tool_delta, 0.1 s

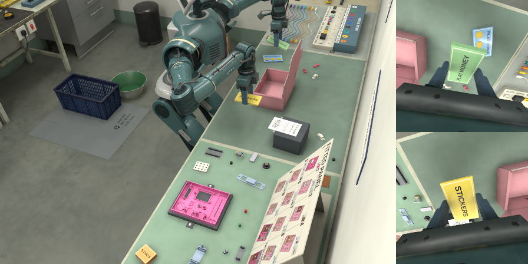R 144 934 1224, 7 100 -2, 40 -1 92, 57. L 336 934 1663, 6 100 -2, 41 0 91, 54. Base. Camera 1082, -4 67 74, 100 6 0

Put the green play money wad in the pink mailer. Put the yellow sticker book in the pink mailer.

R500500500500500500498 L496485502500497500497 B500500500
